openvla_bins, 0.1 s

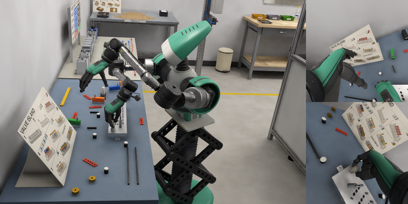R -206 117 1615, -7 90 43, -81 20 -55, 0, tips 3 37 124, 27 56 124, 6 45 69, -10 42 62, -22 41 56. L -277 -76 1476, -7 90 44, 91 -13 41, 96, tips 15 12 123, 21 -106 124, 4 -106 125, -13 -107 122, -28 -104 102. Base. Camera 897, 7 -90 -44

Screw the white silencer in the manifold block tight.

128 128 128 128 128 128 0 128 128 128 128 128 128 128 128 128 128 128 128 128 128 128 128 128 128 128 128 128 255 128 128 128 128 128 128 128 128 128 128 128 128 128 128 128 128 128 128
